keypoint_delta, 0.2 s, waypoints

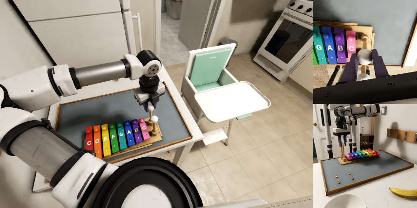R -26 474 355, -1 100 0, 84 0 54, 29. Base. Camera 646, 0 79 62, 100 0 0

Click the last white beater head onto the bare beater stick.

R499499500492501495509501506 B500500500
